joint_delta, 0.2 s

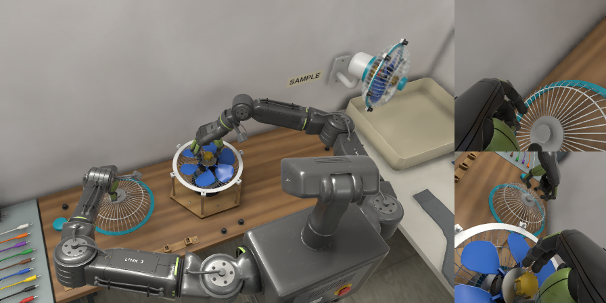R joints 87 18 -82 79 96 -61 -17, 524 48 180, 0 0 -100, 26 97 0, 40, tips 15 20 124, 24 74 125, 6 75 125, -10 40 66, -21 39 59. L joints 96 63 -112 88 82 -38 18, 567 363 92, 0 0 -100, -98 22 0, 25, tips 16 -19 107, 16 -75 108, 6 -43 74, -10 -40 66, -21 -39 59. Torso joints 401. Base. Camera -281 403 1222, 58 -31 -76, -41 -91 6

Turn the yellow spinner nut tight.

R499500500498498501500493t500504500i500495500m500496500l500500500 L500501500500500500499501t500500500i500500500m500500500r500500501l500500501 B500500500
